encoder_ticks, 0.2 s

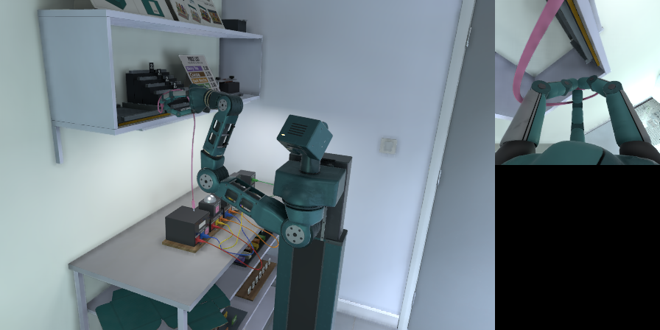R joints 92 102 99 -15 -102 -123, 83 -507 1499, 31 -93 -19, 82 36 -43, 5, tips 0 -7 149, 8 4 150, -14 8 152. Torso joints 515. Base. Camera 1093 249 1671, -88 -38 -30, -41 91 4
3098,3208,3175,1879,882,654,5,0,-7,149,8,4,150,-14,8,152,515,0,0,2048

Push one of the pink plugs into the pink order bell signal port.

3094,3189,3194,1859,883,631,0,0,2,143,-8,-5,138,10,-6,136,515,0,0,2048
